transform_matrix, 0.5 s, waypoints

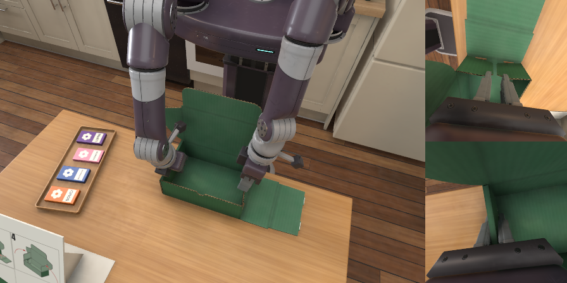R 390 -98 24, -42 0 -91, -2 100 0, 15. L 404 114 75, 7 -18 -98, 100 1 7, 23. Base. Camera 813 163 741, -59 -21 -78, -35 94 1
right matrix: -0.907 -0.016 -0.422 0.390 -0.016 1.000 -0.003 -0.098 0.422 0.004 -0.907 0.024; gripper: 0.015
left matrix: 0.001 0.997 0.072 0.404 0.984 0.012 -0.175 0.114 -0.176 0.071 -0.982 0.075; gripper: 0.023
base: 0.000 0.000 0.000

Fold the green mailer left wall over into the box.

right matrix: -0.887 -0.017 -0.462 0.387 -0.016 1.000 -0.006 -0.097 0.462 0.002 -0.887 0.017; gripper: 0.004
left matrix: -0.142 0.989 -0.036 0.404 0.980 0.135 -0.147 0.143 -0.141 -0.056 -0.988 0.097; gripper: 0.027
